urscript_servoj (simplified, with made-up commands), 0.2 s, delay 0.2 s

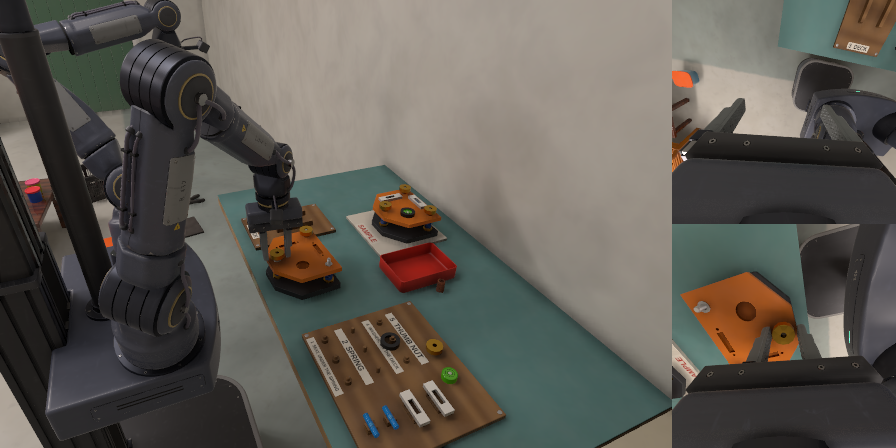R joints -50 24 -16 119 -13 50 142, 322 -40 72, 0 0 -100, -99 13 0, 37. L joints -3 -28 -12 104 -26 99 -7, 202 382 276, 0 0 -100, 10 -100 0, 110. Torso joints 430. Base. Camera 107 -821 663, 35 77 -54, 91 -40 2
right: servoj([-0.8741, 0.4268, -0.2797, 2.0762, -0.2276, 0.8674, 2.4753])
right: rq_move(169)
left: servoj([-0.0550, -0.4894, -0.2106, 1.8177, -0.4552, 1.7328, -0.1268])
left: rq_move(0)
set_torso([0.430])
set_base([0.000, 0.000, 0.0000])

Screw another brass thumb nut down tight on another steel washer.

right: servoj([-0.7203, 0.4141, -0.0989, 2.0780, -0.3148, 0.8821, 1.7282])
set_base([0.000, 0.000, 0.0001])
